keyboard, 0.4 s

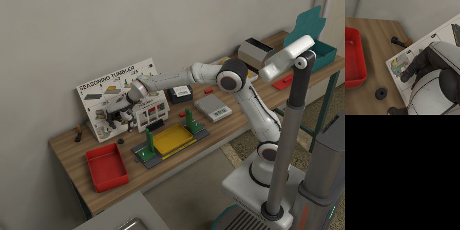R -323 1128 1209, 0 100 0, -94 0 33, 39, tips 21 25 176, 21 108 178, 9 61 105, -14 57 94, -30 55 84. Base. Camera 1218, -4 66 75, 100 7 0

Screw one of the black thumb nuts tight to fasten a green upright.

> a2 f4 s2 x4 thumb 0 5 0 index 0 -5 0
